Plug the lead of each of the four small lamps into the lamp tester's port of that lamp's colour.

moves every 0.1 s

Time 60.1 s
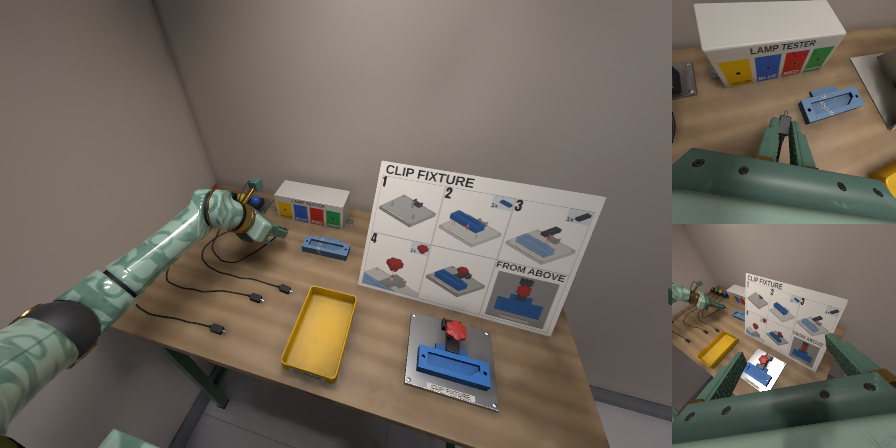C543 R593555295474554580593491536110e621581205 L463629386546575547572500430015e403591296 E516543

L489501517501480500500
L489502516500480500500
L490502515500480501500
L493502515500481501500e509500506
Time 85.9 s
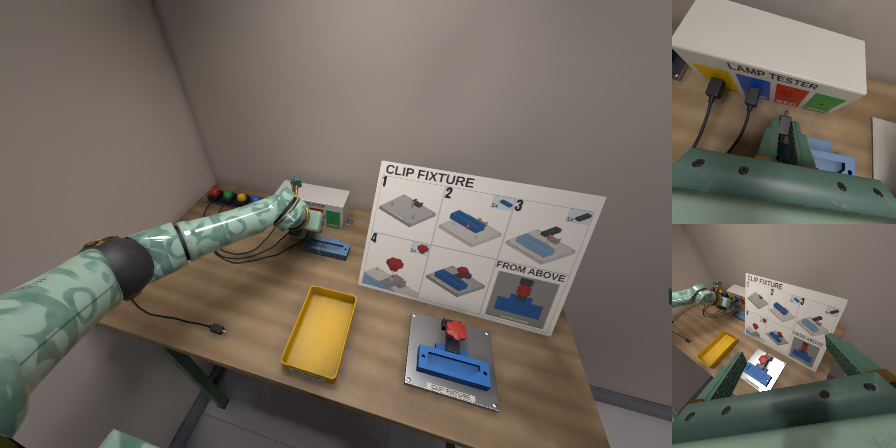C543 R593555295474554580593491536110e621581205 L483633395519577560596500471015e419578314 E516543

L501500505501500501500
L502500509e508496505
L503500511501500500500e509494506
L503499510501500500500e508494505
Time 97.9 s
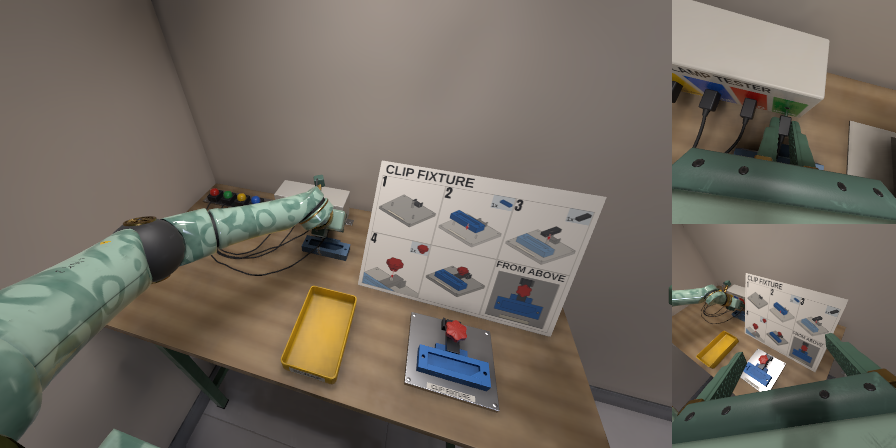C543 R593555295474554580593491536110e621581205 L496634397518578560596500471015e432573319 E516543

L501499505e505495503
L501499505e505495503
hold
L501500503
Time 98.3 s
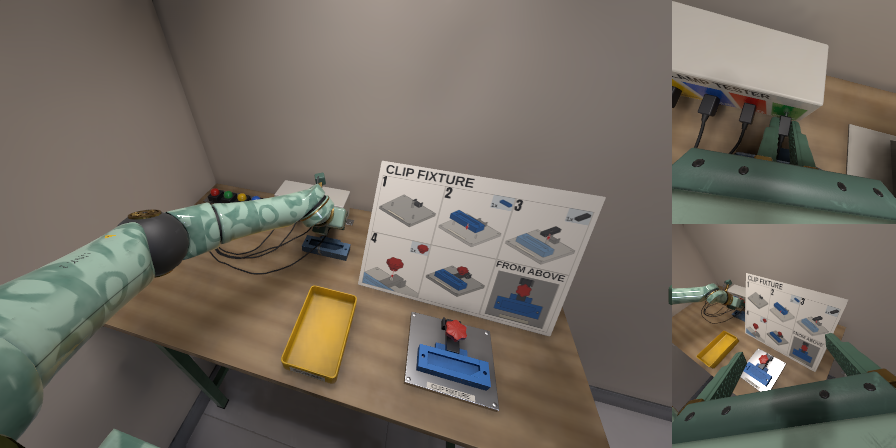C543 R593555295474553580593491536110e621581206 L497634398518578560596500471015e433571321 E516543

hold
hold
L501500505
L502500508
L502500510
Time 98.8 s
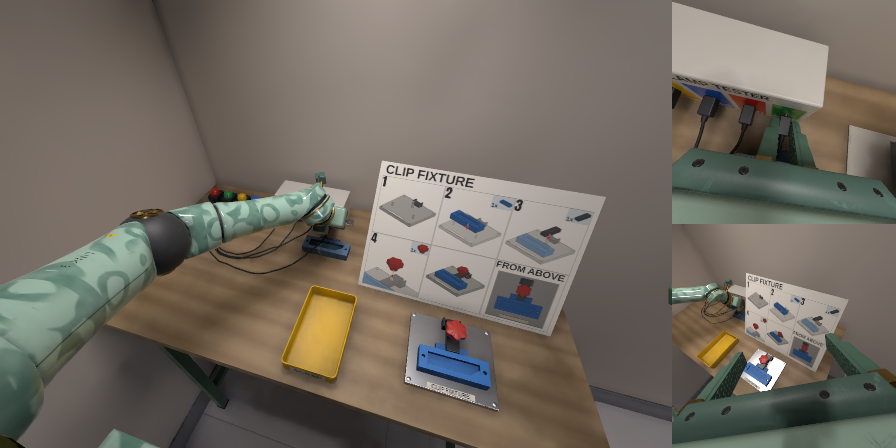C543 R593555295474553580593491536110e621581206 L497633399518579559596500471015e434571321 E516543

L503500511
L502500509
hold
hold
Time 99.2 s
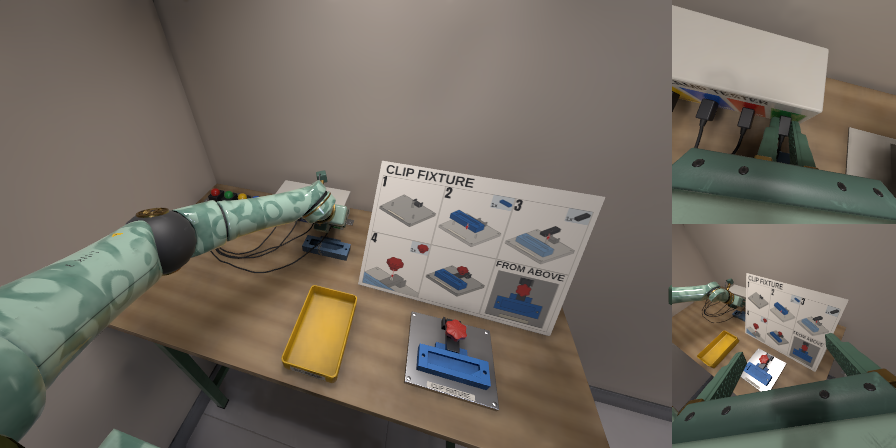C543 R593555295474553581593491536110e621581206 L497633400517579559596500471015e436571322 E516543

hold
L501500505
L500500502
L499500500
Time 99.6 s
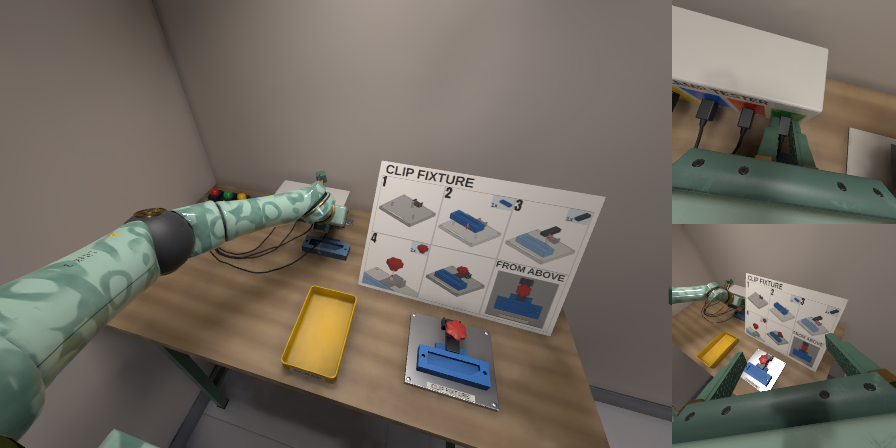C543 R593555295474553580593491536110e621581206 L497633400517579559596500471015e435571321 E516543

L499500498
hold
hold
L500500498500500500512
hold
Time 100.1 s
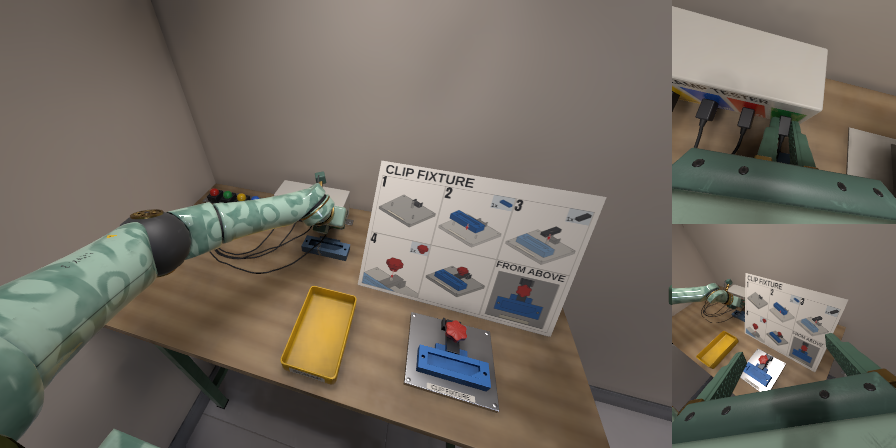C543 R593555295474554580593491536110e621581205 L497633399518578561596501471015e434571320 E516543

hold
L499500498
hold
hold
L499498499
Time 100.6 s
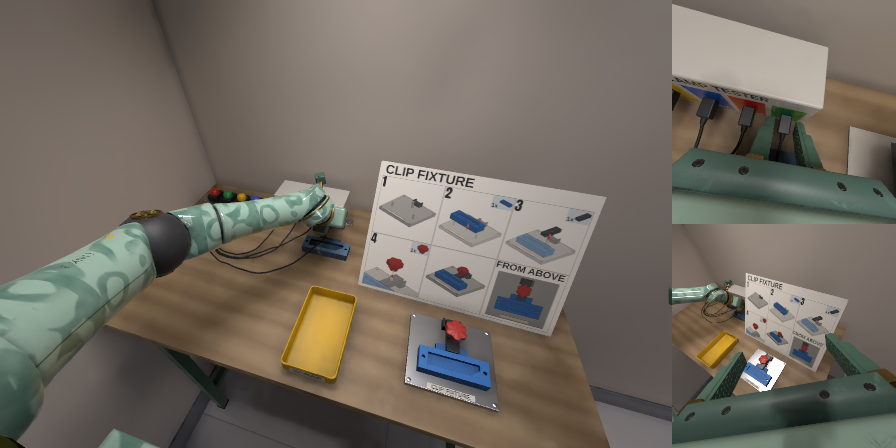C543 R593555295474553580593491536110e621581205 L497634399518578560596500471027e434571321 E516543

L498493495
L497485490
L494478484
L490474481500500500533
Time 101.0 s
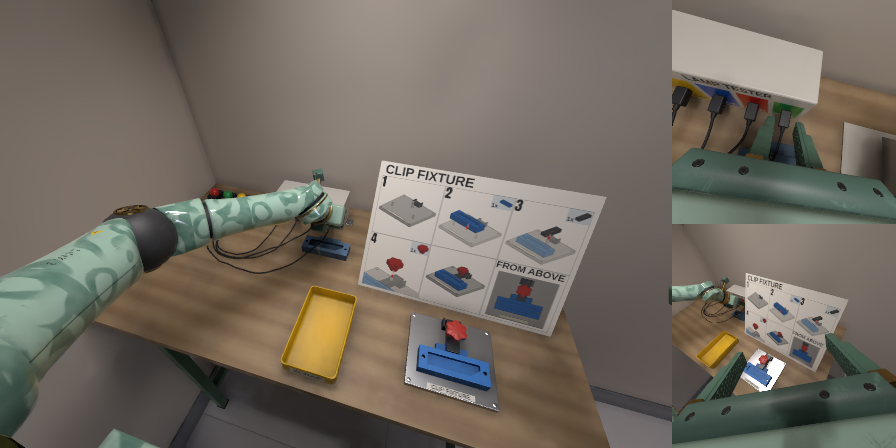C543 R593555295474553580593491536110e621581205 L495628395518578560596500471027e428569321 E516543

L484470478
L479468475
L474468474
L473470475
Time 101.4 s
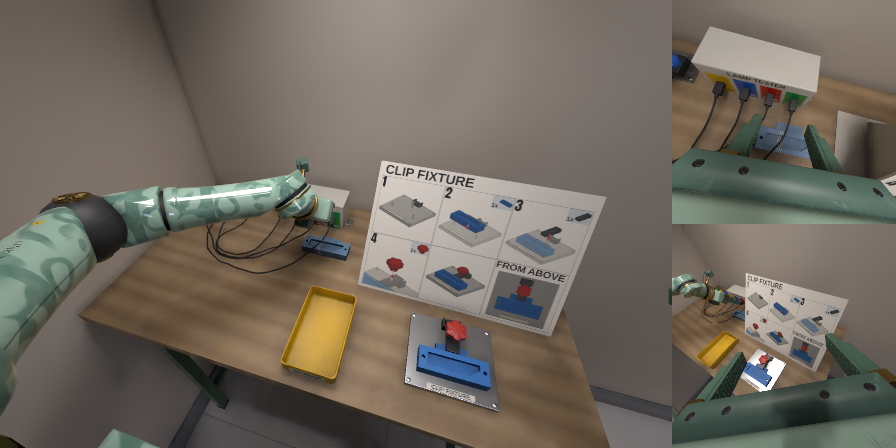C543 R593555295474553580593491536110e621581205 L487615385518577561596500471060e413562319 E516543

L476475478
L481481483
L489489490
hold
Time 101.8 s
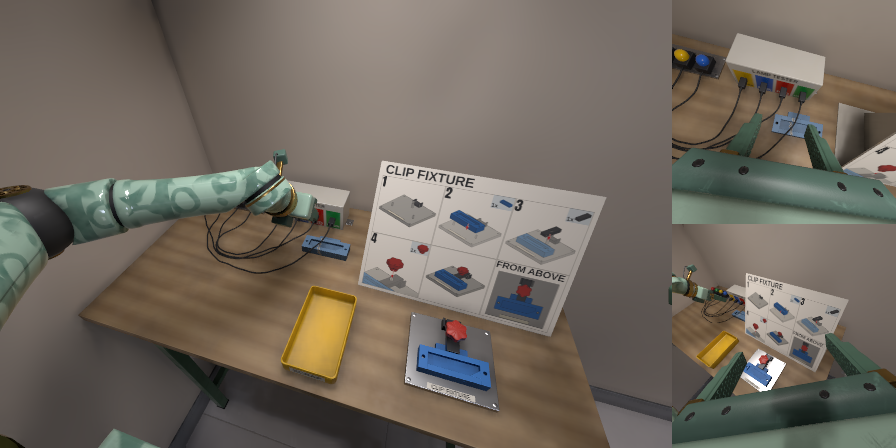C543 R593555295474553580593491536110e621581205 L479607378518577561596500471060e403558316 E516543

hold
hold
hold
hold
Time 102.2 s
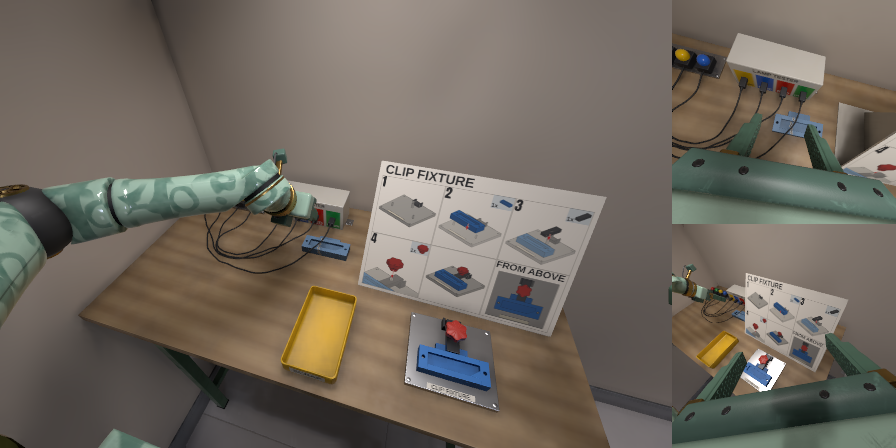C543 R593555295474554580593491536110e621581205 L479607378518578560596500471060e403557316 E516543

hold
hold
hold
hold
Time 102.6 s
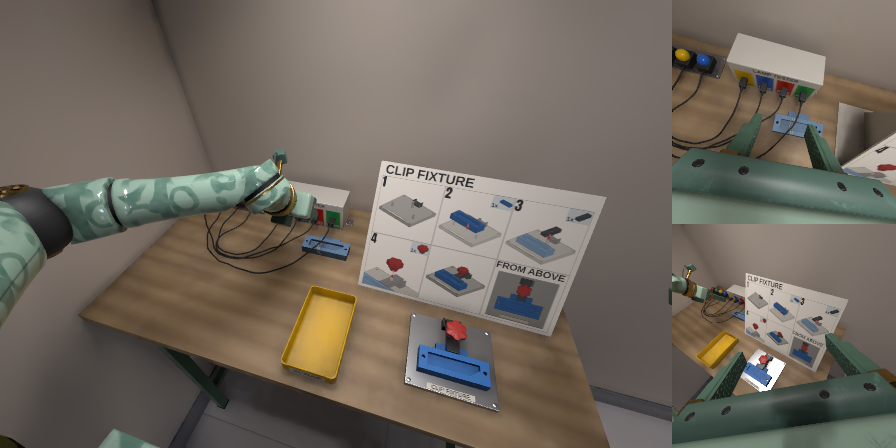C543 R593555295474554580593491536110e621581205 L479607378518578560596500471060e403557316 E516543

hold
hold
hold
hold
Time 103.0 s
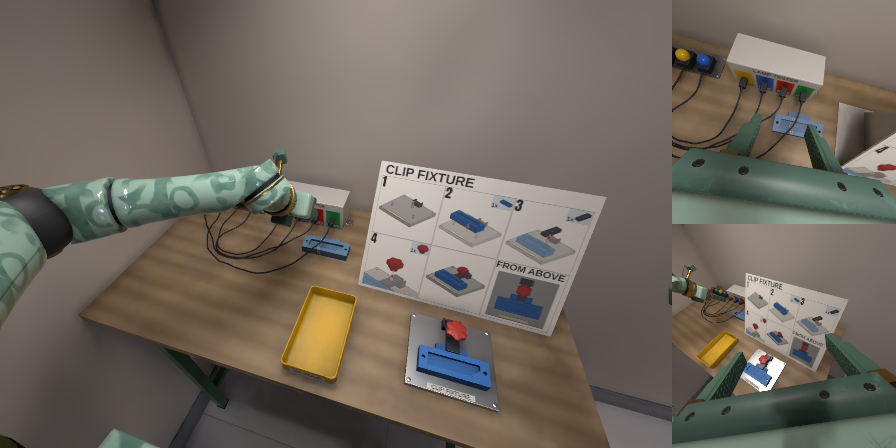C543 R593555295474554580593491536110e621581205 L479607378518578560596500471060e403557316 E516543

done
